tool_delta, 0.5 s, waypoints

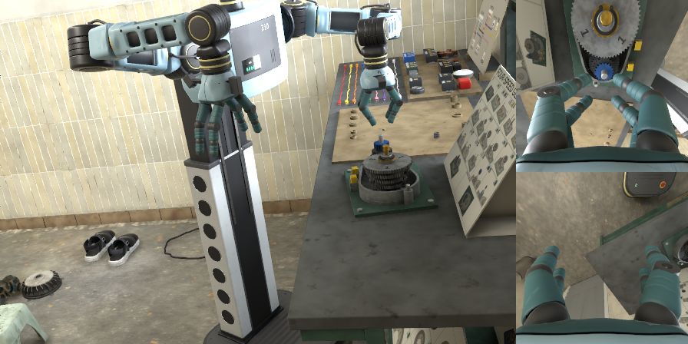R -115 363 1101, 0 100 0, 63 0 78, 112, tips 19 -66 131, 19 66 131, -19 66 131, -19 -66 131. L 245 491 1465, 1 100 -1, -100 1 4, 28, tips 19 22 131, 19 -22 131, -19 -22 131, -19 23 131. Base. Camera 677, -6 37 93, 99 16 0

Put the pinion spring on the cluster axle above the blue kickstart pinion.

R500501500500500500500 L340387562500499500500t500500500i500500500m500499500r500500500 B500500500
